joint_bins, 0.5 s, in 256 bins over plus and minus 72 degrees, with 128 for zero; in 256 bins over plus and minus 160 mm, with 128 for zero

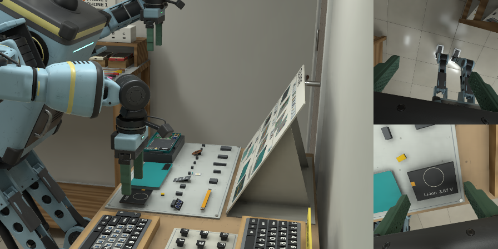R joints 140 79 -119 110 -88 82 31, 433 -447 901, 0 0 -100, -2 -100 0, 86. L joints 140 57 -77 131 122 -105 80, 329 231 1105, 0 0 -100, 0 -100 0, 110. Torso joints 400. Base. Camera 757 -1616 1405, -16 94 -29, 98 17 1

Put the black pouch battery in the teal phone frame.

123 127 127 128 126 123 128 199 128 128 128 128 128 128 128 255 128 128 128 128
